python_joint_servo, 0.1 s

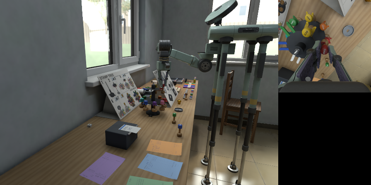R joints -10 109 -84 95 -70 93 -13, 483 444 206, 0 0 -100, -87 -49 0, 19. Torso joints 618. Base. Camera 272 1553 436, 31 -92 -25, -95 -32 0
arm.servo_j([-0.167, 1.902, -1.471, 1.666, -1.228, 1.631, -0.219])
arm.gripper.move(0.019)
torso.move(0.618)
base.move(0.000, 0.000, 0.000)

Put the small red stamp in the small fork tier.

arm.servo_j([-0.174, 1.893, -1.485, 1.636, -1.243, 1.628, -0.246])
arm.gripper.move(0.000)
